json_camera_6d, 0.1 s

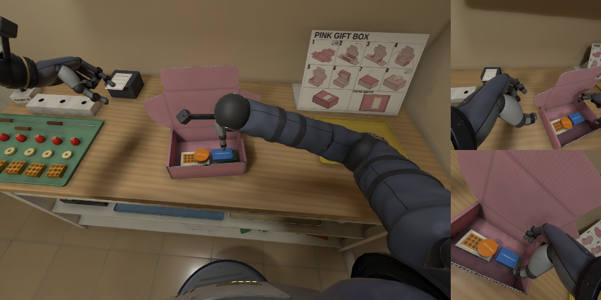R -8 -44 614, -1 59 81, -5 -81 59, 69, tips 15 5 125, 24 88 126, 6 89 125, -10 40 66, -22 40 59. L -301 -151 502, 65 41 64, 8 80 -59, 33, tips 15 -14 125, 15 -79 125, 6 -44 75, -10 -40 66, -22 -39 59. Base. Head -8 54. Camera 602, 0 -59 -81
{"right": {"position": [-0.008, -0.044, 0.614], "rotation": [-0.999, 0.040, -0.036, -0.054, -0.807, 0.588], "gripper": 0.069, "thumb": [0.015, 0.005, 0.125], "index": [0.024, 0.088, 0.126], "middle": [0.006, 0.089, 0.125], "ring": [-0.010, 0.040, 0.066], "little": [-0.022, 0.040, 0.059]}, "left": {"position": [-0.301, -0.151, 0.502], "rotation": [0.759, -0.431, -0.488, 0.078, 0.804, -0.589], "gripper": 0.033, "thumb": [0.015, -0.014, 0.125], "index": [0.015, -0.079, 0.125], "middle": [0.006, -0.044, 0.075], "ring": [-0.010, -0.040, 0.066], "little": [-0.022, -0.039, 0.059]}, "base": [0.000, 0.000, 0.000], "head": [-0.140, 0.944]}

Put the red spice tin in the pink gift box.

{"right": {"position": [0.046, -0.048, 0.617], "rotation": [-0.999, 0.029, -0.017, -0.034, -0.807, 0.589], "gripper": 0.069, "thumb": [0.015, 0.005, 0.125], "index": [0.024, 0.089, 0.126], "middle": [0.006, 0.089, 0.125], "ring": [-0.010, 0.040, 0.066], "little": [-0.021, 0.040, 0.058]}, "left": {"position": [-0.302, -0.150, 0.502], "rotation": [0.759, -0.431, -0.487, 0.078, 0.804, -0.589], "gripper": 0.033, "thumb": [0.015, -0.013, 0.124], "index": [0.015, -0.079, 0.125], "middle": [0.006, -0.044, 0.074], "ring": [-0.010, -0.040, 0.066], "little": [-0.021, -0.039, 0.059]}, "base": [0.000, 0.000, 0.000], "head": [-0.141, 0.943]}
